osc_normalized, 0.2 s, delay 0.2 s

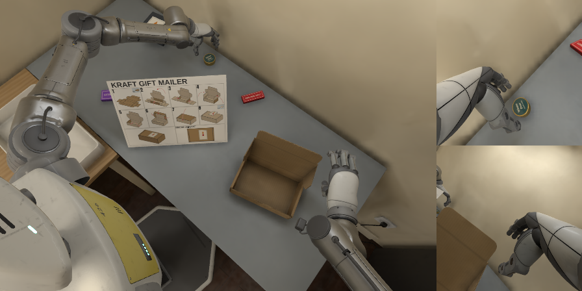R 631 -190 323, 47 33 -82, 67 47 57, 69, tips 12 8 134, 25 93 136, 6 94 135, -11 94 131. L 740 521 98, 1 -1 -100, -99 10 -1, 79, tips 11 -3 134, 25 -98 136, 6 -98 136, -12 -99 131. Base. Camera 279 -153 1026, 21 28 -93, 78 -63 -2

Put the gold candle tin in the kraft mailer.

[-0.007, 0.002, 0.004, 0.000, 0.000, 0.000, -0.33, 0.000, 0.000, 0.000, 0.000, 0.000, 0.000, 0.000, 0.000, 0.000, 0.000, 0.000, 0.000, 0.000, 0.000, 0.000, 0.000, 0.000, 0.000, -0.52, 0.000, 0.000, 0.000, 0.000, 0.000, 0.000, 0.000, 0.000, 0.000, 0.000, 0.000, 0.000, 0.000, 0.000, 0.000]
